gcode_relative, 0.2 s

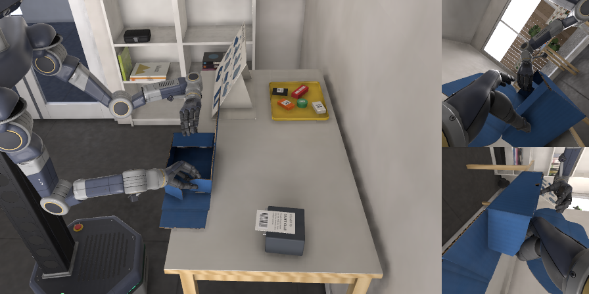R 555 -172 841, 79 -10 -61, 14 99 3, 0, tips 14 40 123, 20 51 126, 3 52 124, -13 51 122, -28 49 109. L 556 26 909, 9 -69 -72, 29 71 -64, 96, tips 15 16 122, 21 -105 124, 4 -107 126, -13 -107 121, -28 -104 102. Base. Camera 600 -1073 1768, 4 76 -65, 99 -10 -5

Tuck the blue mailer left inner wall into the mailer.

T1 G91 G1 X0.0 Y0.0 Z0.0 A0.0 B0.0 C0.0 S0.5
T1 M100 (thumb) -1.7 0.3 -0.2
T2 G91 G1 X0.0 Y0.0 Z0.0 A0.0 B0.0 C0.0 S91.2
T2 M100 (thumb) 0.3 -4.5 1.0
T2 M100 (index) 0.1 2.2 0.7
T2 M100 (middle) 0.0 1.3 -0.4
T2 M100 (ring) 0.0 2.1 -0.1
T2 M100 (little) 0.0 1.6 1.0
